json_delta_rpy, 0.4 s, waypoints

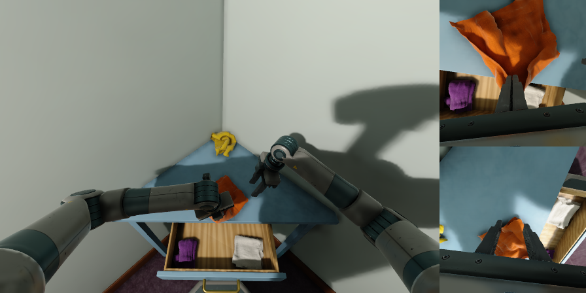R 525 -144 887, 0 25 -97, -100 -2 0, 49. L 424 -4 847, 15 -16 -98, 31 -93 20, 2. Base. Head 0 49. Camera 134 -1 1597, 66 0 -75, 0 -100 0

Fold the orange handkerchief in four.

{"right": {"position": {"x": 0.1, "y": -0.4, "z": -0.3}, "rotation": {"roll": -0.1, "pitch": 0.0, "yaw": 0.0}}, "left": {"position": {"x": -0.1, "y": -0.5, "z": -0.8}, "rotation": {"roll": 0.1, "pitch": 0.0, "yaw": 0.0}, "grip": 0.13}, "base": {"forward": 0.1, "left": 0.0, "turn_left": 0.0}}
